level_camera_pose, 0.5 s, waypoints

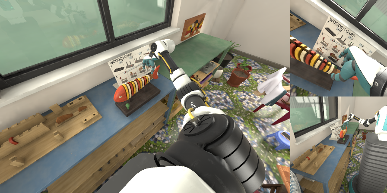R 19 495 678, -10 99 -9, -69 0 72, 44, tips 15 7 124, 15 88 126, 7 43 74, -10 41 66, -21 39 59. Base. Head -43 49. Camera 740, 0 76 65, 100 0 0
R505624419490599491431500572044t500500500i500500500m500500500r500500500l500500500 B500500500 E500500

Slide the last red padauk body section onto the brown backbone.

Ri501500500 B519545563
